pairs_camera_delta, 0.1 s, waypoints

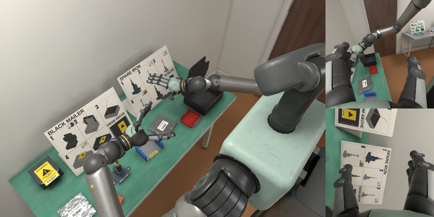R -28 -106 1274, -85 4 53, -43 -64 -64, 126, tips 0 -75 145, 23 74 147, 0 74 147, -23 74 147. L -13 49 952, 76 -46 46, 63 72 -31, 126, tips 0 76 145, 23 -74 147, 0 -74 147, -23 -74 147. Base. Camera 1232, 0 -63 -78

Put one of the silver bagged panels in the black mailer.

R: position x=+8 y=+38 z=+35 rotation rx=-24.5 ry=+5.7 rz=+16.6 thumb thumb_x=+0 thumb_y=+0 thumb_z=+0 index index_x=+0 index_y=+0 index_z=+0 middle middle_x=+0 middle_y=+0 middle_z=+0 ring ring_x=+0 ring_y=+0 ring_z=+0 | L: position x=+0 y=+0 z=+0 rotation rx=+0.1 ry=+0.0 rz=+0.0 | base forward=+0 left=+0 turn_left=+0.0
